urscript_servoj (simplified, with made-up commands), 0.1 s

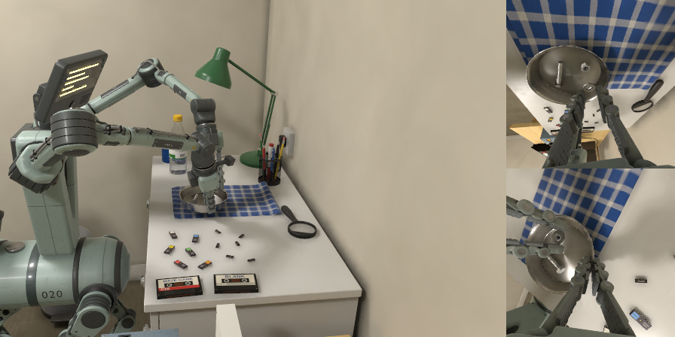R joints -37 131 35 107 135 -53 18, 542 -188 41, 15 40 -91, 24 -90 -36, 4. L joints 122 14 -111 87 -54 55 -11, 562 -121 80, 13 -41 -90, 96 27 1, 23. Torso joints 214. Camera 417 -1418 641, 18 91 -36, 98 -18 5
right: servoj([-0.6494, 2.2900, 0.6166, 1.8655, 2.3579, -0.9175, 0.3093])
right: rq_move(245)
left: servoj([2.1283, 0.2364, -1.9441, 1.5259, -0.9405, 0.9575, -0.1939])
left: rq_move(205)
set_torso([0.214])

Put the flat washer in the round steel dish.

right: servoj([-0.6496, 2.2843, 0.6184, 1.8645, 2.3624, -0.9193, 0.3052])
right: rq_move(255)
left: servoj([2.1164, 0.2401, -1.9627, 1.5815, -0.9685, 0.9156, -0.1635])
left: rq_move(213)
